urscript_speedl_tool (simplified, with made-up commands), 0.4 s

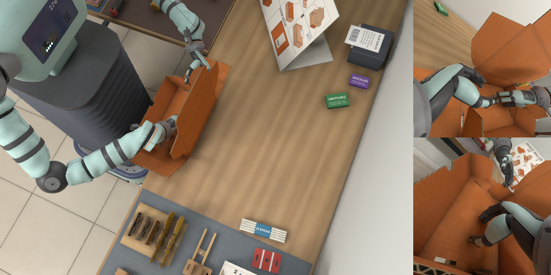R -216 1197 464, 0 100 0, 64 0 77, 42, tips 12 13 104, 18 67 105, 3 67 105. L -148 1124 597, -46 16 -87, -85 -37 38, 35, tips 13 -15 105, 18 -64 105, 5 -61 105. Base. Camera 1212, -9 94 34, 100 9 0

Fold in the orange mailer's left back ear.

right: speedl(in_tool([-0.001, 0.000, -0.004, 0.00, 0.00, 0.00]), a=5)
right: rq_move(92)
right: set_thumb([0.002, -0.009, 0.002])
right: set_index([0.000, 0.004, 0.001])
right: set_middle([0.000, 0.008, -0.003])
left: speedl(in_tool([-0.003, 0.001, 0.000, 0.00, 0.00, 0.00]), a=5)
left: rq_move(132)
left: set_thumb([0.000, 0.000, 0.000])
left: set_index([0.000, 0.000, 0.000])
left: set_middle([-0.006, -0.009, 0.003])
set_base([0.000, 0.000, 0.000])
